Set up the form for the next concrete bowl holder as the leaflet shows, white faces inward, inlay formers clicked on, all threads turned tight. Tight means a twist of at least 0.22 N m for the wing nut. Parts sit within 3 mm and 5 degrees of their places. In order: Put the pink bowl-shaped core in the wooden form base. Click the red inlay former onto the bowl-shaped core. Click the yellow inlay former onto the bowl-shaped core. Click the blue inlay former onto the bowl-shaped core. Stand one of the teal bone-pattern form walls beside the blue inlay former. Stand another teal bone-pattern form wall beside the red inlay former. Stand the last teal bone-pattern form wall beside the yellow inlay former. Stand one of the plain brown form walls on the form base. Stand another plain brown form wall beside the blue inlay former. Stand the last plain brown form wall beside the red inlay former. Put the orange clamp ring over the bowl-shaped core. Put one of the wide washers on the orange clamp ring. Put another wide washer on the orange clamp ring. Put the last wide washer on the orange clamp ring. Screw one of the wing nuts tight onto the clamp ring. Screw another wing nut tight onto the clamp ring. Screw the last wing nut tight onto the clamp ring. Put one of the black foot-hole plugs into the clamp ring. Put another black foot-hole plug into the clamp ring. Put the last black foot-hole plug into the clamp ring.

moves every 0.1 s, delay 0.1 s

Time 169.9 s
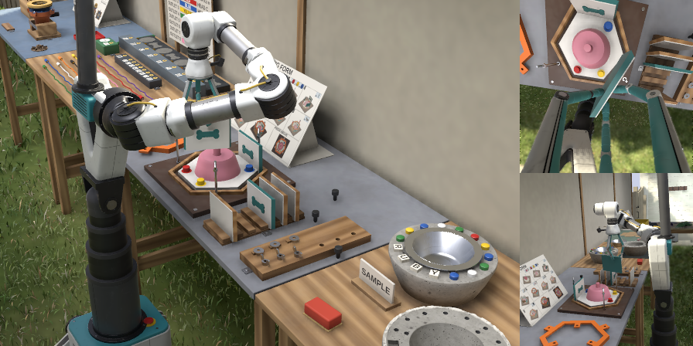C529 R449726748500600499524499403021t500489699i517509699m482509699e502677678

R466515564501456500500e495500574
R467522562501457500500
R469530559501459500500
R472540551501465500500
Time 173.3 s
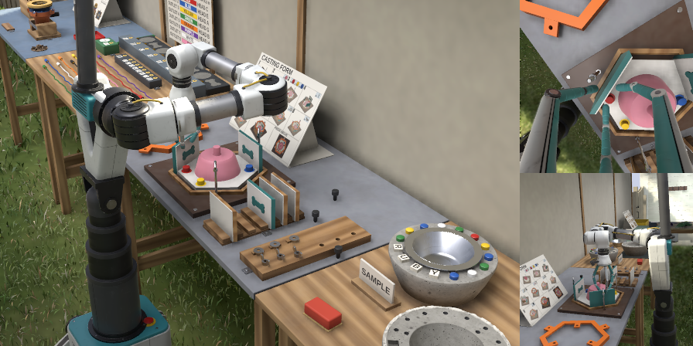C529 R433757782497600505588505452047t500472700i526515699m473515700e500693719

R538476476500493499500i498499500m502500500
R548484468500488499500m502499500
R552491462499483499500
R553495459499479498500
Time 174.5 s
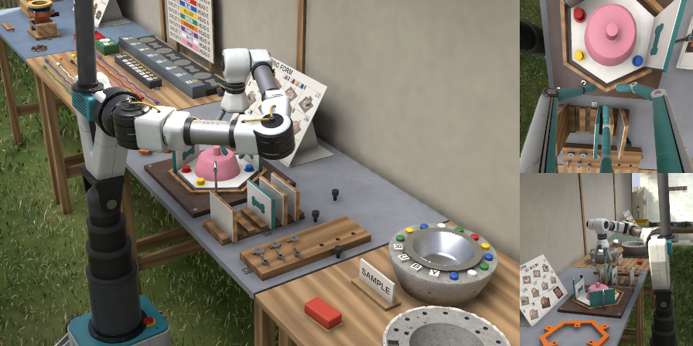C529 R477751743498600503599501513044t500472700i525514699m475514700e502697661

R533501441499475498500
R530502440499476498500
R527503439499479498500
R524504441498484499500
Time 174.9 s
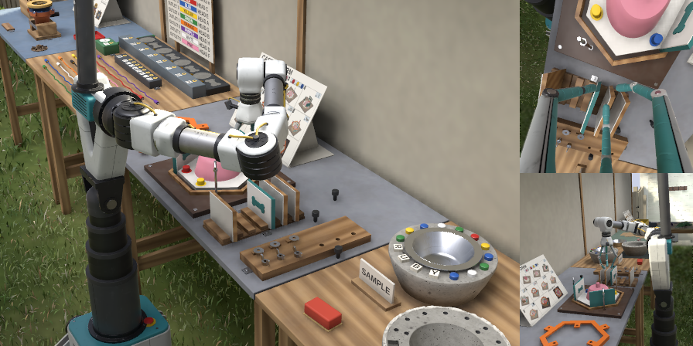C529 R489751723499600502592500540044t500472700i525514699m475514700e492700639

R518506450498489499500
R513507463
R506506479
R502503490
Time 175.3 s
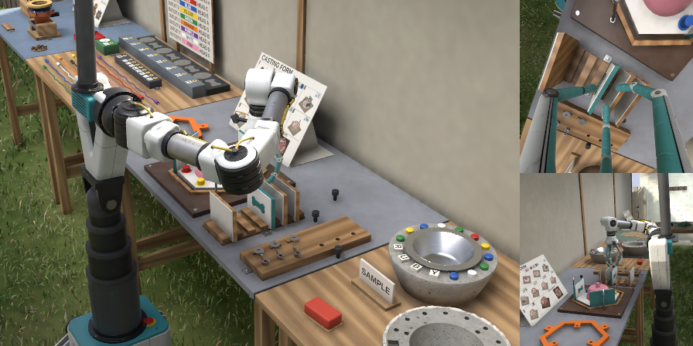C529 R495754707500600500586500551044t500472700i524514699m475514700e481701623

hold
hold
R498499501500500500500
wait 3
R498508501t500503500i498499500m503499500
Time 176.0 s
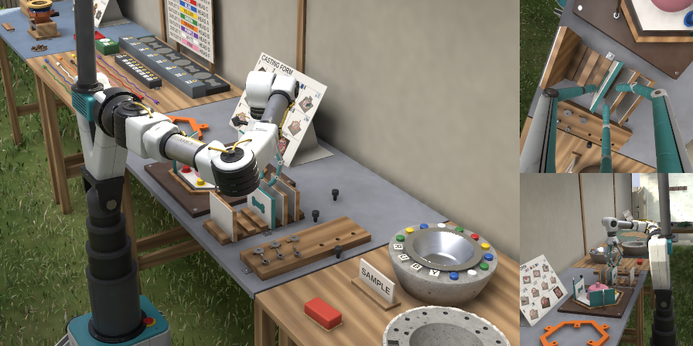C529 R495755706500600500586500551044t500472700i524514699m475514700e479701621

R498517501t500505500i496498500m505498500
R498526501t500505500i496498500m505497500
R498527500t500505500i496498500m504497500
R498519500t500502499m503498499
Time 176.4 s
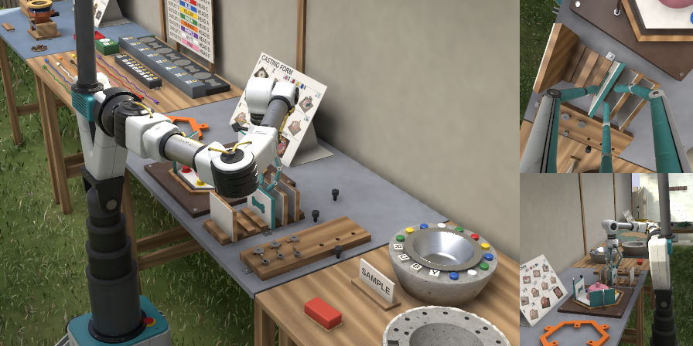C529 R495760706500600500586500551034t500477700i521512699m480512700e478702621

R499510500t500509498i489494497m511494497
Rt500501500i499499500m502499500
Rt500506499i493496498m507496498
Rt500496501i504502502m495503502
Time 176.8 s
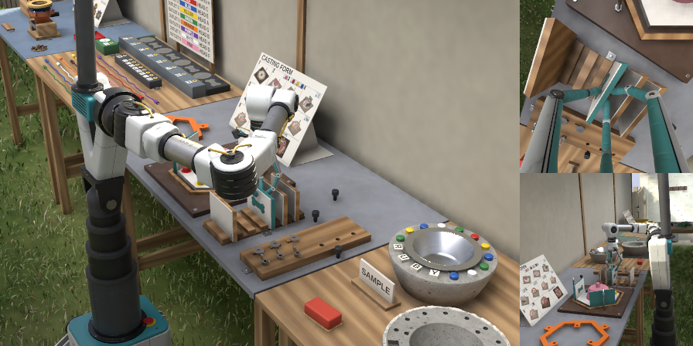C529 R495765706500600500586500551021t500482699i515509698m486508698e477703620

Rm496502501
Rt500501501
Rt500509499
Rt500509499
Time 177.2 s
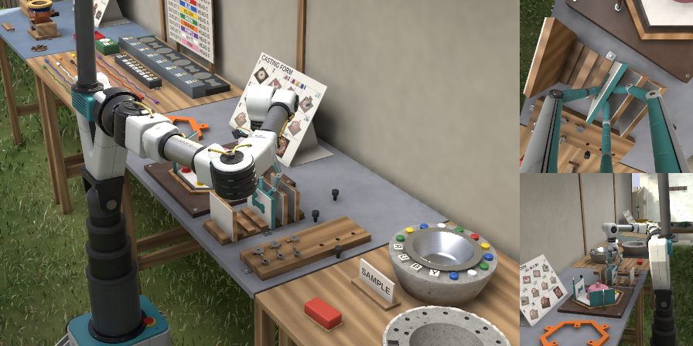C529 R495765706500600500586500551025t500482699i517510700m483510699e477703620

Rt500510498
Rt500510498
Rt500509498i500498499m501498500
Ri500496499m501496500
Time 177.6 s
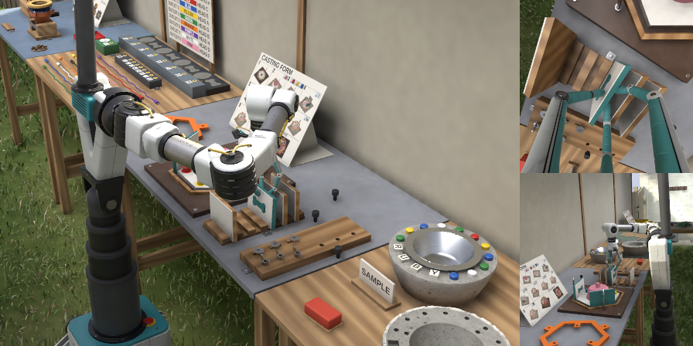C529 R495765706500600500586500551022t500491698i517513700m482513700e477703620

Ri499493498m501493500
Ri499491498m501491499
Ri499489498m501489499
hold
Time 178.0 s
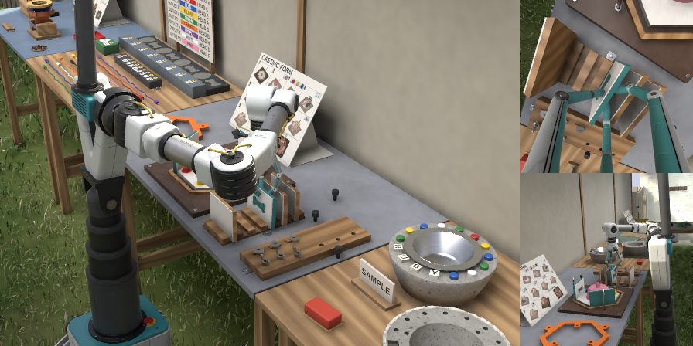C529 R495765706500600500586500551021t500490699i518511699m483511700e477703620

hold
R498488501
R498475501
R498456502500504500500
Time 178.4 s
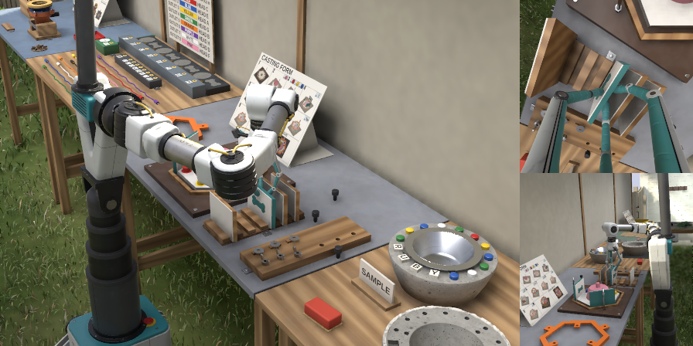C529 R495762706500600500586500551021t500488700i518508699m483509700e478702620

R498441505500510500500e509488509
R497432511500522500500e516484517
R495429518500533500500
R492432528500544500500
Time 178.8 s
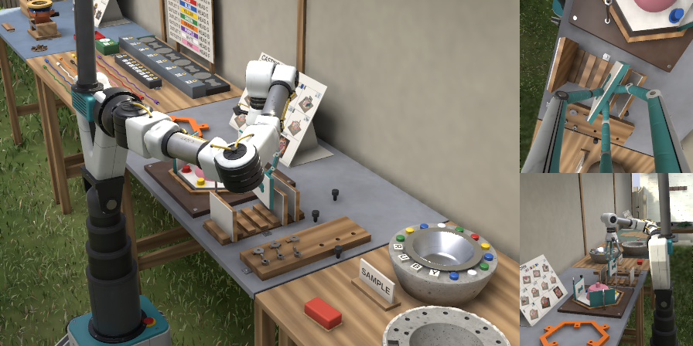C529 R495742709500600501595500533021t500488700i518508699m483508700e483698626

R488438537499550500500
R480449547499553500500
R472460553500555500500e521458548
R461473553500556500500e514455542
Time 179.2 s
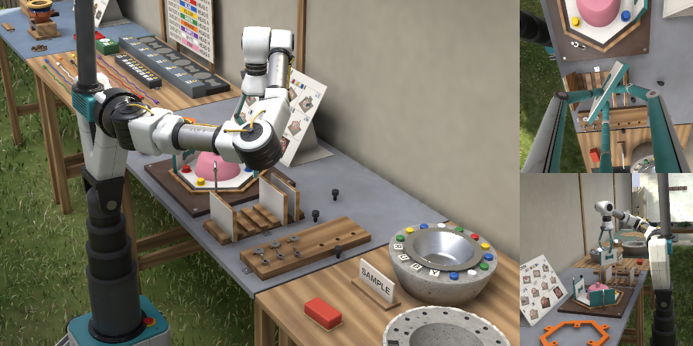C529 R491726720500600500599500484021t500488700i518508699m483508700e491692638

R451484549500556500500e509457540
R442497540500556500500e508470536
R440510532501556500500e505478531
R446528521501555500500e504490519
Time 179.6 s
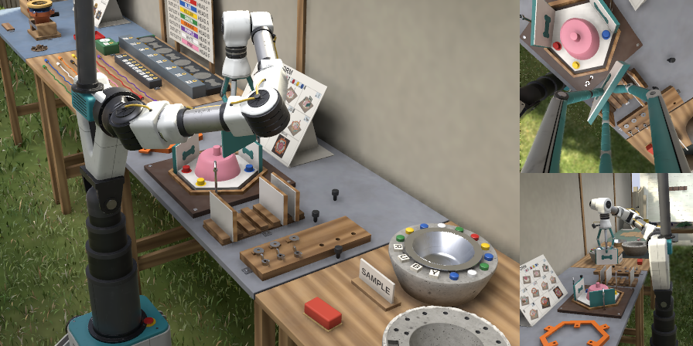C529 R476722736501600499570499429021t500488700i518508699m483508700e496678654

R456546512501554500500e504501510
R469559506501548501500e505513503
R480565503501539501500e505518499
R488557501501526501500
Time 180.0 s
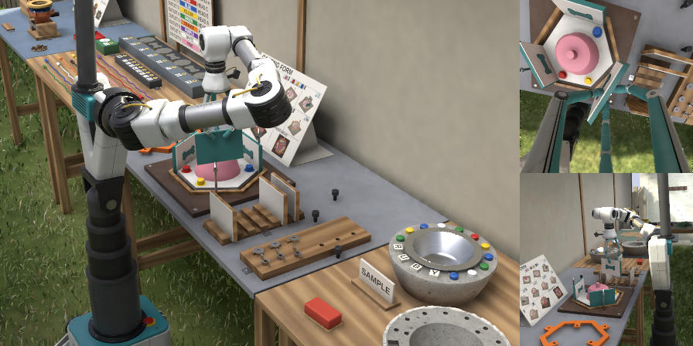C529 R462739741501600500514499401021t500488700i518508699m483508700e498677661

R493545500501515501500
R496526500
R497513500
hold
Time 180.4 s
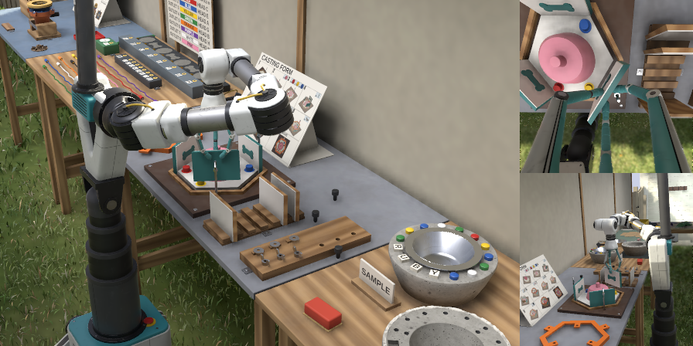C529 R461751740500600500501500400021t500488700i518508699m483508700e500681661

R498500500
hold
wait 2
R499508502500500501500
R499517503501501502500
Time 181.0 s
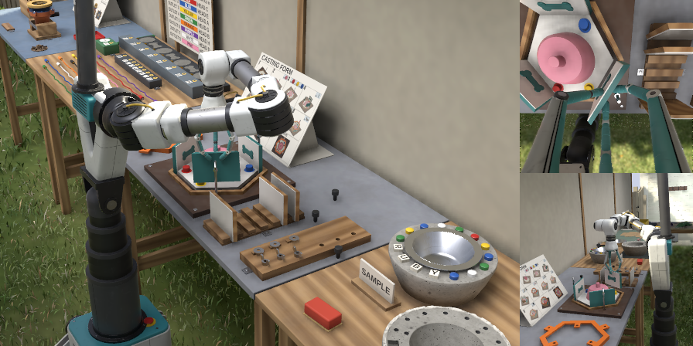C529 R461752740500600500501500400021t500488700i518508699m483508700e500681661

R500523502
R500522502
R498518501
R498514501
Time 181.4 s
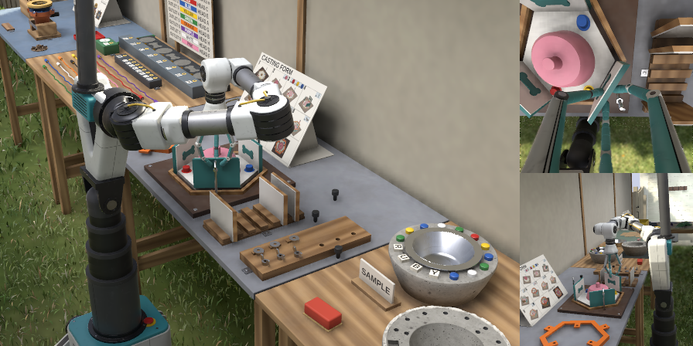C529 R461758741498600501500501400021t500488700i518508699m483508700e500685661

R498509500
hold
hold
hold
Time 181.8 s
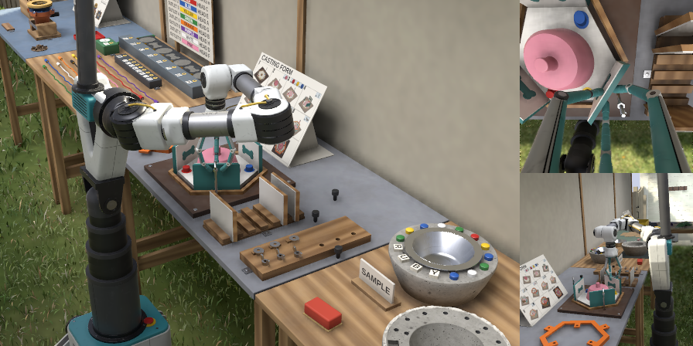C529 R461762741498600501500501400021t500488700i518508699m483508700e501687661

Rt500505499i500501501m500501500
R499499501t500501500i499500500m499500500
Rt500499500i501500500m499500500
Rt500498500i502499499m498499500
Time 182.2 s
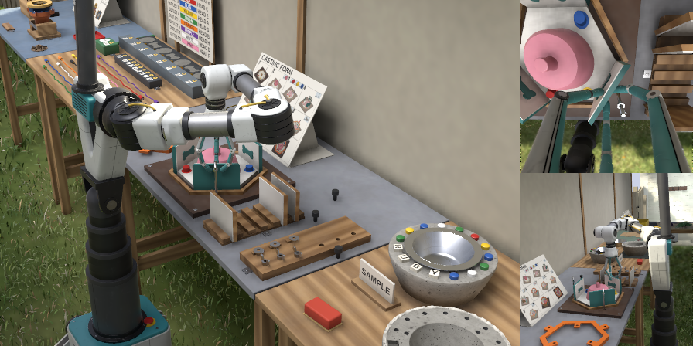C529 R461762741498600501500501400022t500488700i518510699m482510700e501687661

R498499500t500498500i503500500m497500500
R498497499t500497500i503501500m497501500
R498489498t500487499i507505500m494504499
R499479498t500486499i509506500m494505499
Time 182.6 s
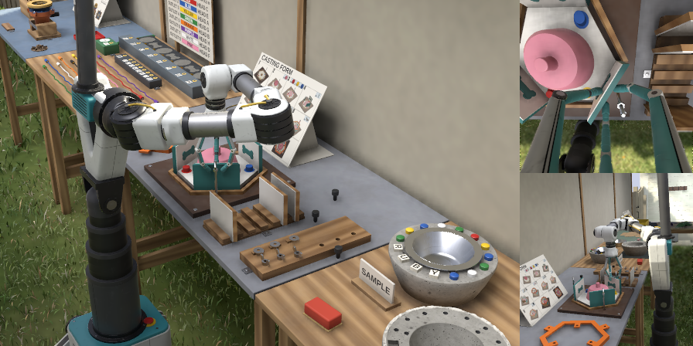C529 R461762741498600501500501400029t500484700i521510699m479510700e501687661

R501464494500501500500i506504500m497503499e493487484
R506455487500504500500t500497500i501501500m499501500e488484474
R513458472500511500500i497499500
R520470457499518500500
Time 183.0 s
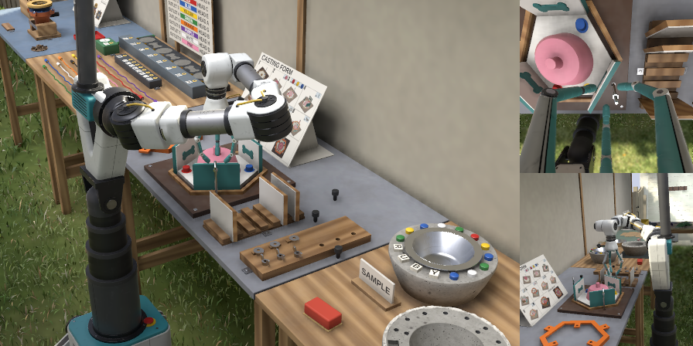C529 R462751738498600502498502400046t500471699i527515699m475514699e499683658

R525484446499525500500
R527494441498529500500
R528501440498531500500
R528505440498532499500
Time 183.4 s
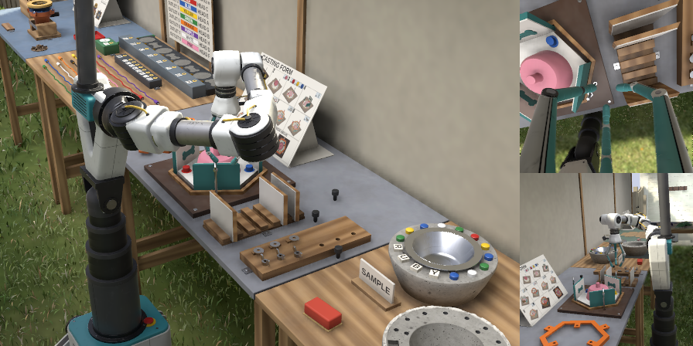C529 R471745721498600502471501404045t500471699i525514699m475514700e490687637

R528507441498532499500
R528508440498533499500
R527508440498532499500
R528508440498532499500
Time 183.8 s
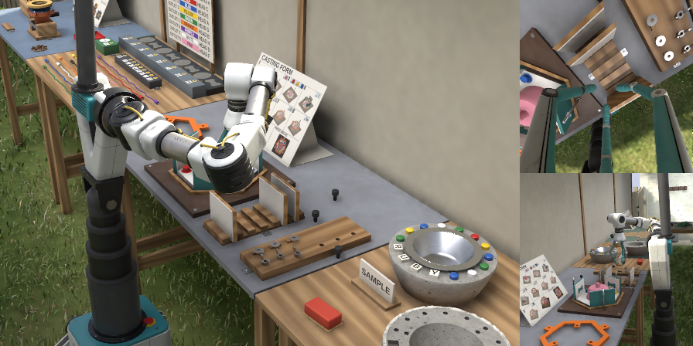C529 R480748701499600501438500422045t500471699i525514699m475514700e474696617

R528507441499528499500e449526465
R526507444499524499500
R522506452499516499500
R516504464499509499500
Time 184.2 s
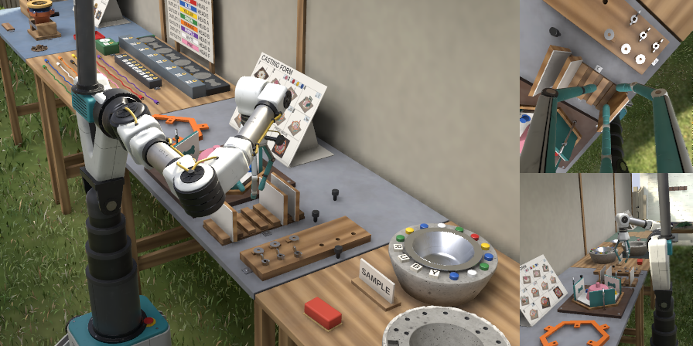C529 R490751682499600501417500444045t500471699i525514699m475514700e458704605

R509502478499504499500
hold
R501499497
hold
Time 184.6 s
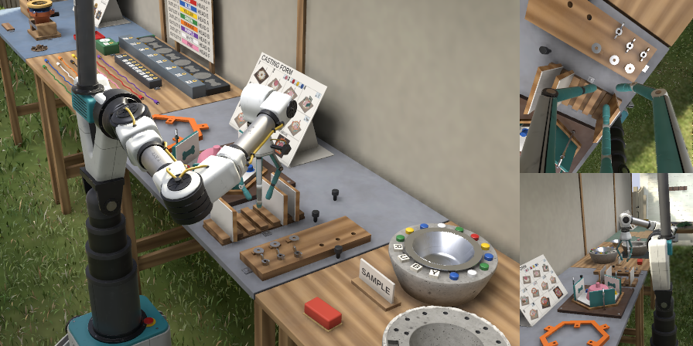C529 R493752674500600501414500449045t500471699i525514699m475514700e451707601

hold
hold
Re497503500 B498504500
B493514500
B485528500
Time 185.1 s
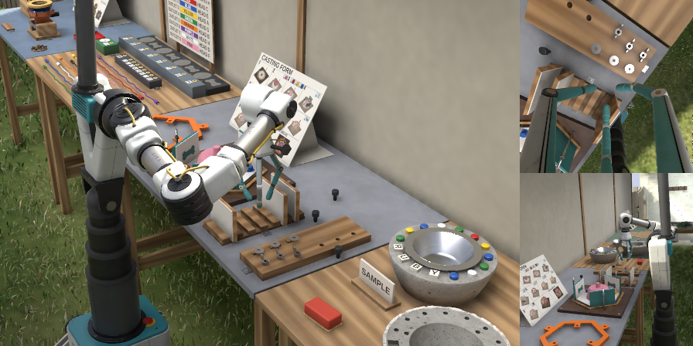C529 R492752674500600501414500449045t500471699i525514699m475514700e449707603

B478540500
B475546500
B476545500
B480537500
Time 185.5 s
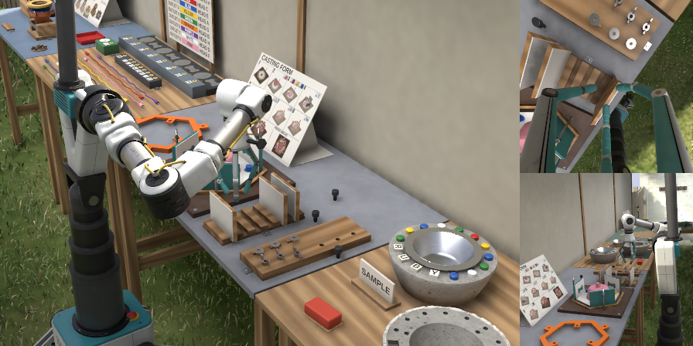C529 R475752684500600500414500449045t500471699i525514699m475514700e437707611

B486524500
B494509500
hold
hold
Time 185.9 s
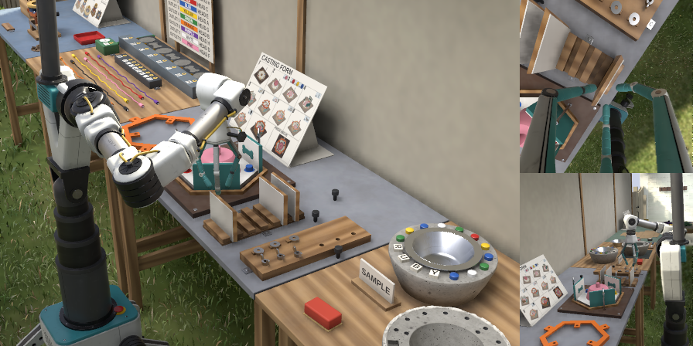C529 R466751690500600500414500449045t500471699i525514699m475514700e423708616

hold
hold
hold
hold
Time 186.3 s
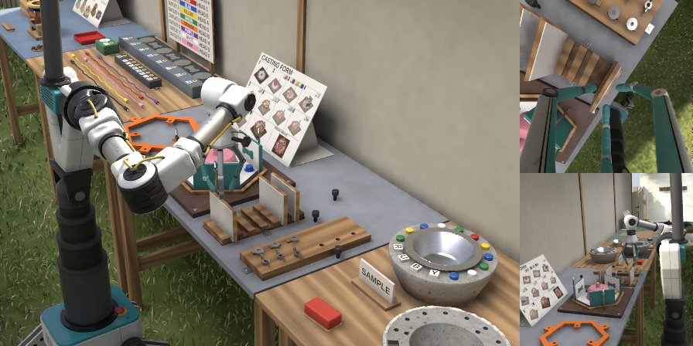C529 R467752688500600501414500449045t500471699i525514699m475514700e424708616

hold
hold
hold
hold
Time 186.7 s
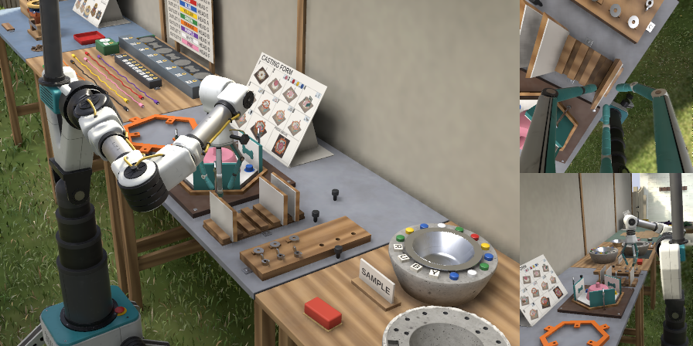C529 R467752689500600500414500449045t500471699i525514699m475514700e424707616

R498504500
R498508500
R498508500
hold
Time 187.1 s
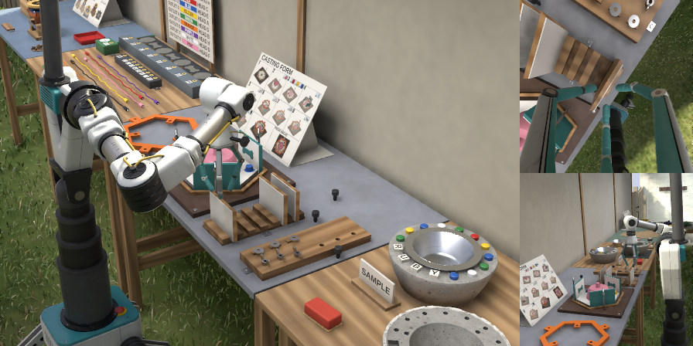C529 R467754689500600500414500449045t500471699i525514699m475514700e424707616

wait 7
R498498501
hold
hold
R498508501t500504500i496498500m505498500
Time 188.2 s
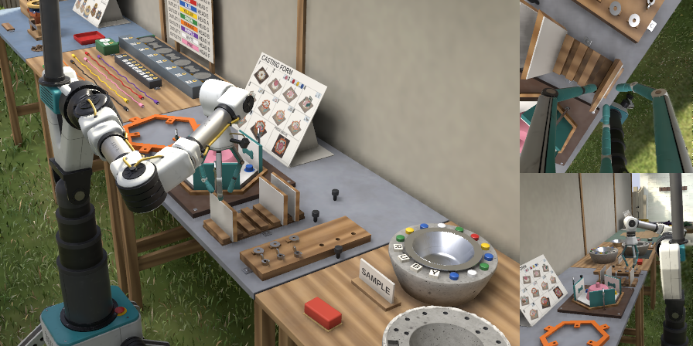C529 R466754689500600500414500449045t500471699i525514699m475514700e424708616

R498518500
R497526500t500504500m504498500
R497527500t500504500i496498500m504498500
R498519500t500504500m503498500
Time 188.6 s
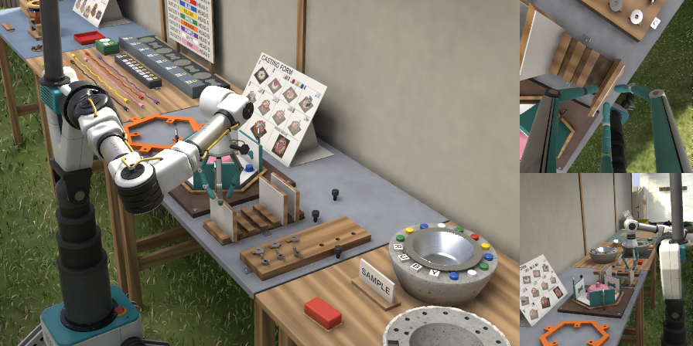C529 R466760689500600500414500449035t500476699i521512699m480512699e422708615

Rt500505499i494496499m507496498
Rt500501500i499500500m501499500
Rt500504499i494497498m506496498
Rt500499501i501501501m497501501
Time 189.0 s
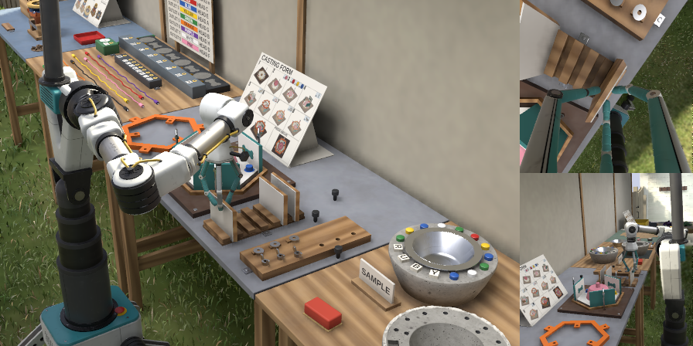C529 R466764689500600500414500449024t500480699i516509698m485509699e421708615

Ri502501501
Rt500508500i503502502m496502502
hold
Rt500510498
Rt500510498m501500500
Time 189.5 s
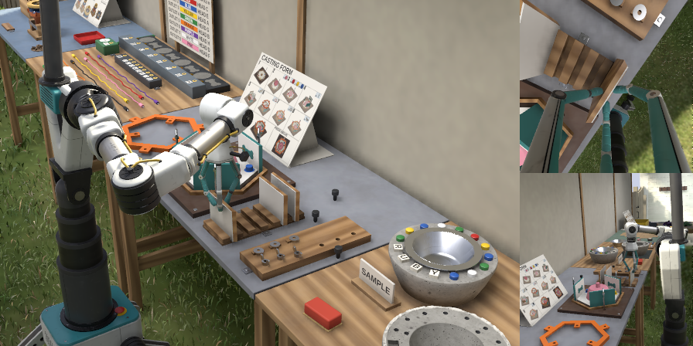C529 R466764689500600500414500449023t500487699i518511700m482510700e421708615

Rt500511497i499498499m501498498
Ri499496499m502497498
Ri499493498m502493497
Ri499491498m502491498
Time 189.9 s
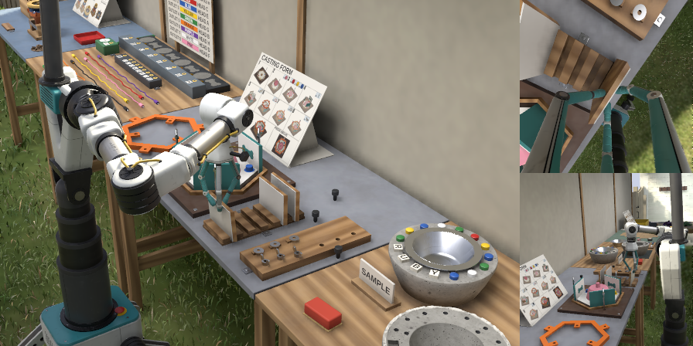C529 R466764689500600500414500449022t500492698i517513700m482513699e421708615

Ri499489497m502488498
Ri498488498m503487499
hold
hold
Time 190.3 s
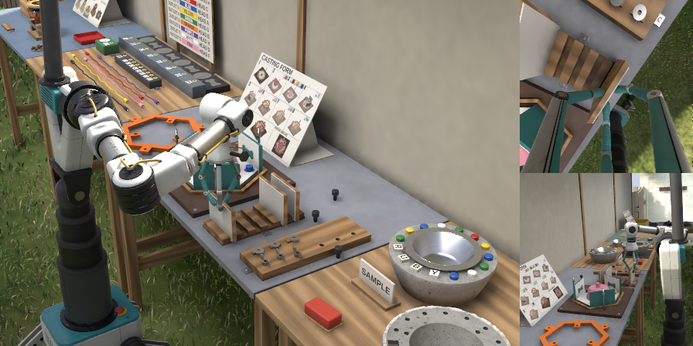C529 R466764689500600500414500449021t500489699i518509699m483509699e421708615

hold
R499489501
R499476501
R499457504500499500500e512499506
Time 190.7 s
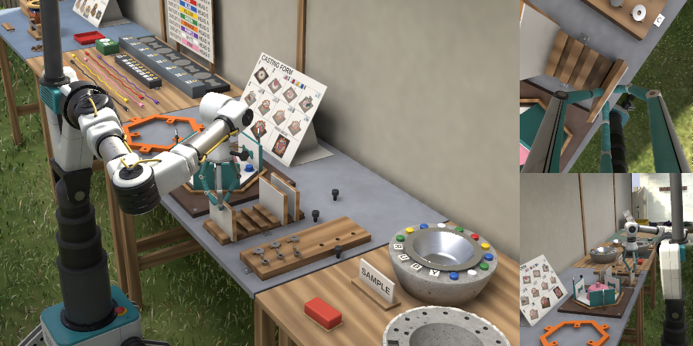C529 R466763689500600500414500449021t500488699i518508699m483508700e421708615

R498443508500497500500
R497435517499494500500
R496435527499490500500
R495441540499486500500
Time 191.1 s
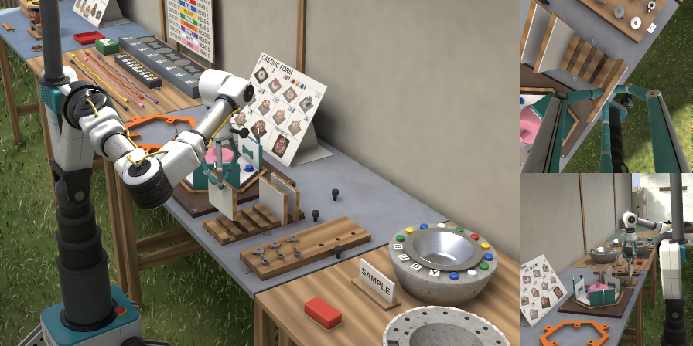C529 R466745692500600500416500446021t500488699i518508699m483508700e427706618

R495449550500483500500
R494458559500481500500
R494467564500481500500
R493475568500480500500e545468551
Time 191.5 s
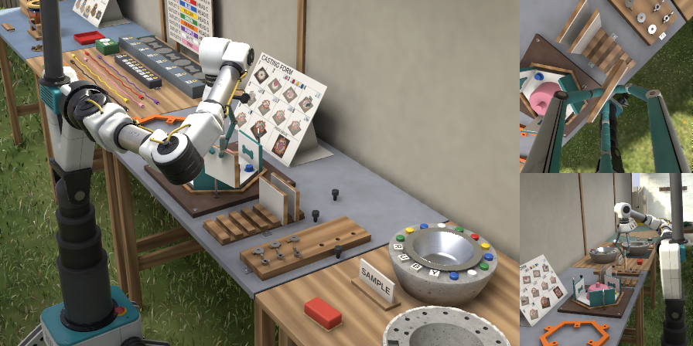C529 R465729708500600500428500431021t500488699i518508699m483508700e444696629

R493482570500480500500e541471552
R493487572500480500500e537471555
R493492572500480500500
R493495573501480500500
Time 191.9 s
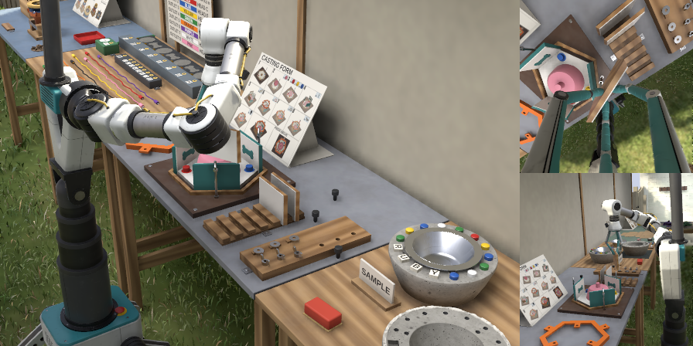C529 R464724731500600499445499416021t500488699i518508699m483508700e460685647

R493498573501480500500
R493500572501480500500
R494501573501480500500e519487563
R493502572501479500500
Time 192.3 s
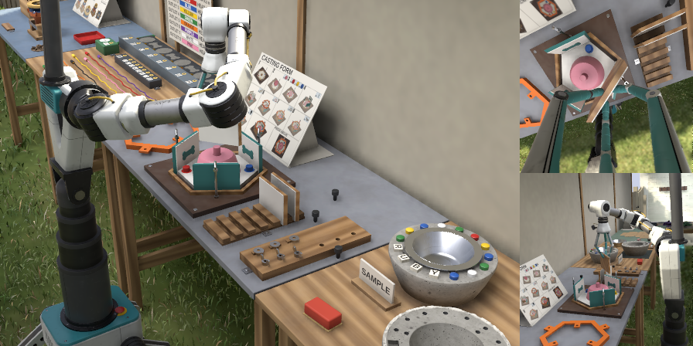C529 R463723755500600499466499406021t500488699i518508699m483508700e470678669

R493502573501480500500
R493504572501481499500
R494506572501482499500
R494509571501485499500
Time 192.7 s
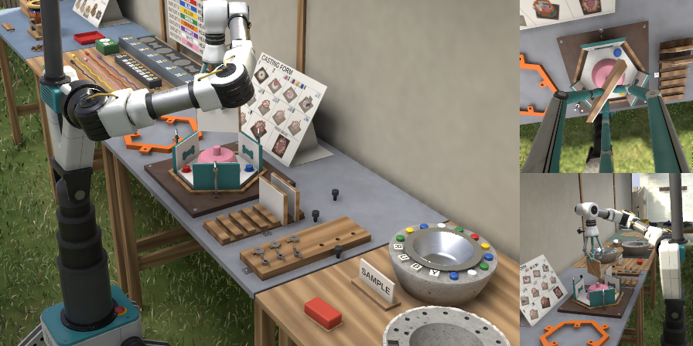C529 R461725779500600499488499401021t500488699i518508699m483508700e475675692

R493512567501488500500
R494516555e498504545
R495517539
R497512521501499499500
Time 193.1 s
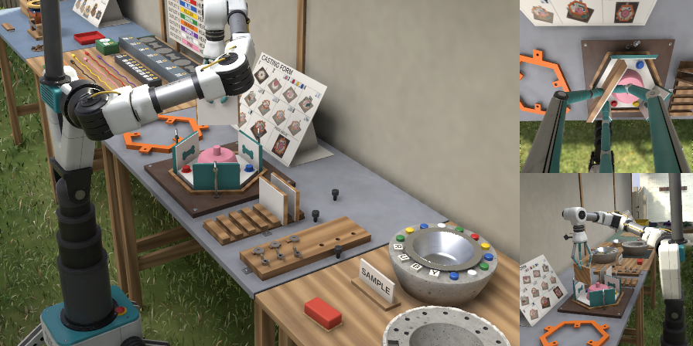C529 R460729799499600499500499400021t500488700i518508699m483508700e475675713

R498506509
hold
hold
hold
